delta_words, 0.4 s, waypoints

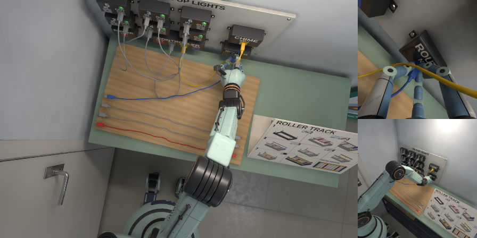R 247 1033 326, 17 45 88, 93 -37 1, 9, tips 0 -14 147, 8 4 145, -12 10 147. Base. Camera 2015, 2 100 8, 100 -2 0

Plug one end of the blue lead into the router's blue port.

R up 1 away 1 open 1t500500499i506503502m499498499
